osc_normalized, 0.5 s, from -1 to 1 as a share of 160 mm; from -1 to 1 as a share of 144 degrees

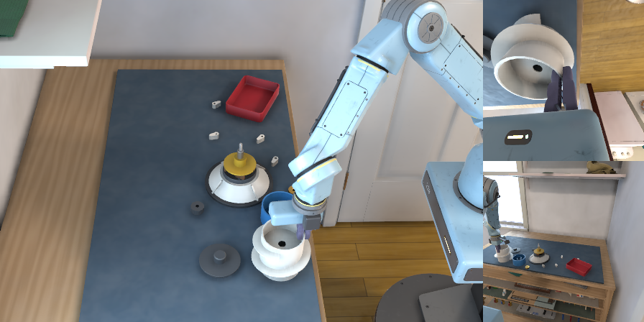R 529 174 112, 0 0 -100, -99 -11 0, 3. Base. Camera 732 1052 1158, -5 -72 -69, -100 4 4

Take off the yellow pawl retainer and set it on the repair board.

[-0.016, 0.000, 0.005, -0.002, 0.000, 0.000, 0.50, 0.000, 0.000, 0.000]
